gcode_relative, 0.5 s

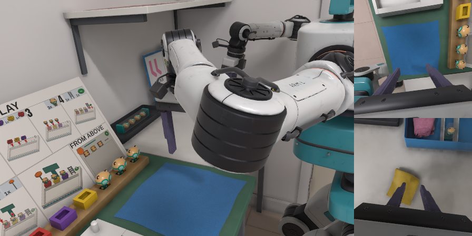R 469 -187 81, 20 2 -98, 7 -100 0, 51. L 318 320 117, 1 -8 -100, 99 16 0, 90. Base. Camera -12 794 459, 56 -73 -40, -81 -58 -8

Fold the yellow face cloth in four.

T1 G91 G1 X-10.4 Y-1.7 Z-13.7 A3.8 B4.7 C-4.6 S53.6
